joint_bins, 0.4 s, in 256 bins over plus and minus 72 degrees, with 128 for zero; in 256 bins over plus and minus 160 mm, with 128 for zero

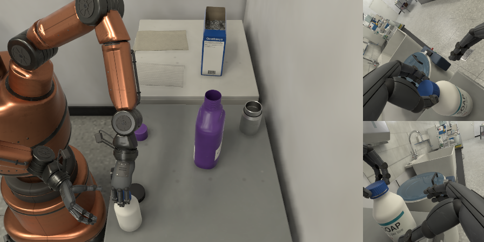R joints -17 100 36 81 -6 -49 17, 419 383 103, 2 93 -37, 100 -2 -1, 81, tips 12 -11 103, 17 89 104, 3 90 105, -11 90 102. L joints 67 30 26 107 28 12 -86, 422 464 161, 0 -1 -100, -99 10 -1, 30, tips 13 -20 104, 18 -61 105, 3 -65 105, -10 -58 102. Torso joints 235. Camera 953 620 1033, -68 1 -73, 1 100 1

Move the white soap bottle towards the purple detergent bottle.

128 128 128 128 128 128 128 255 128 128 128 128 128 128 128 128 128 128 128 128 127 123 126 127 127 133 131 48 128 128 128 128 128 128 128 128 128 128 128 128 128
